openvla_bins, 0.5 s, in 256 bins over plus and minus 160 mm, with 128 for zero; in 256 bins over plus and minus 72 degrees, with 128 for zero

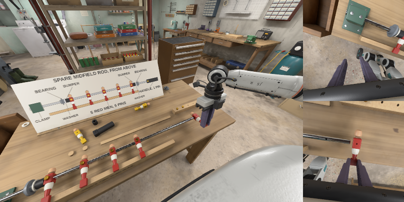R 278 117 524, 9 85 52, 90 -29 31, 21. L -450 359 179, 10 80 60, 61 -52 60, 42. Base. Head -25 42. Camera 1352, 0 -74 -67

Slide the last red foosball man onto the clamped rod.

117 132 124 128 128 128 0 128 128 128 128 128 128 83 128 128 128 128 128
